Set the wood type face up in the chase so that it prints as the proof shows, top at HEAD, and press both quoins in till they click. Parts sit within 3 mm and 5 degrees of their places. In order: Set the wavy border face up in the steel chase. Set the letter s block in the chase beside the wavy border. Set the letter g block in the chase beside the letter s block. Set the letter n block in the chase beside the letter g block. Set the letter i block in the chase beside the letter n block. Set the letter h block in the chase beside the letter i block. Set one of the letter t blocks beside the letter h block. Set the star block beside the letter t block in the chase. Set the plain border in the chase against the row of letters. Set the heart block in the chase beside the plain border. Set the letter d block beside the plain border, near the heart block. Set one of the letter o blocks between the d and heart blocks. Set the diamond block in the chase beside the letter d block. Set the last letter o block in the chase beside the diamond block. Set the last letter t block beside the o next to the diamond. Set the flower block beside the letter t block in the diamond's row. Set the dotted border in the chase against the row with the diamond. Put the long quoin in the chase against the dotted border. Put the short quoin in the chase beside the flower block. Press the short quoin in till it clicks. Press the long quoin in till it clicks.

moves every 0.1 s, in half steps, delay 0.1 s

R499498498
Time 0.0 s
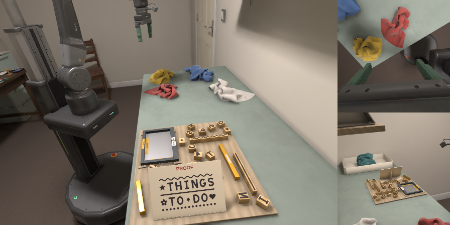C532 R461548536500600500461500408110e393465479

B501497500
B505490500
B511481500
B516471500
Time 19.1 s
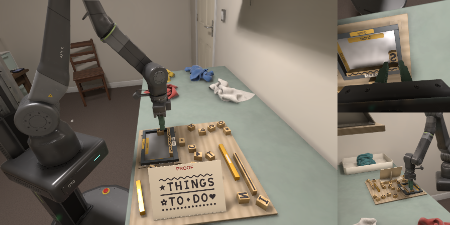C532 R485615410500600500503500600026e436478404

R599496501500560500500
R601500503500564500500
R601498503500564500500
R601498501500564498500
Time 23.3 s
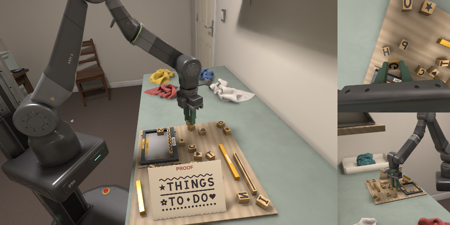C532 R512611408500600500553500415028e449485402

R449498492500592500500
R449498492502592500500
R451498492500594500500
R451498494500594500500
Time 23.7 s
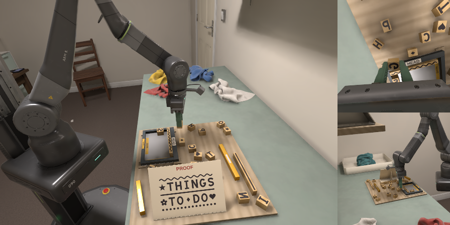C532 R500611406500600500477500403028e443481401

R451498494500592500500
R449500492500592500500
R451502492500592500500
R453504491500586500500
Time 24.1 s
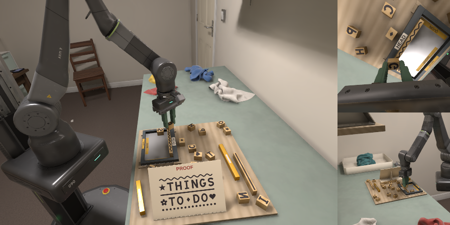C532 R490611405500600500419500442028e437477400

R455506493500578500500
R465512494502556500500
R475518495502532500500
R487512495500514500500
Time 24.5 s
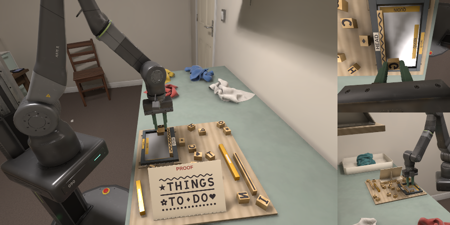C532 R481613404500600500401500489028e433475400

R496502498500504500500
hold
hold
R500512498
R498524498
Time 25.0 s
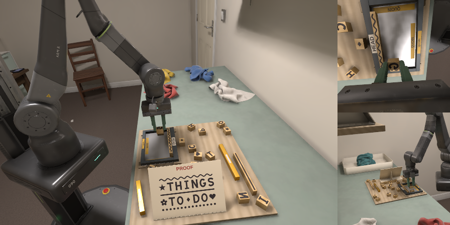C532 R480614404500600500400500493028e434476400

R498528500
R498524502502500500500
R498516500
R498508500500500500505
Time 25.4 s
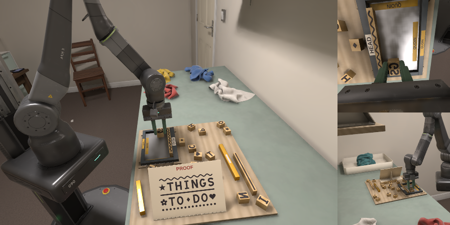C532 R480620404500600501400500493028e438479402

R498504500
hold
hold
hold
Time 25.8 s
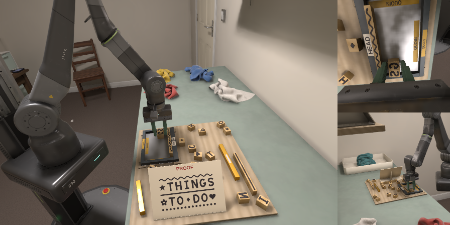C532 R480621404500600501400500493033e440480403

hold
R498480498
R502460496
R518446480
R540442463500500500505
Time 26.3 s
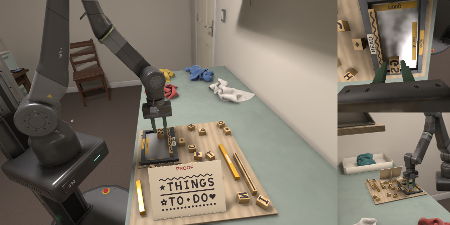C532 R481616403500600501400500492033e436477401

R562458447
R575478433
R580492428
R580498428
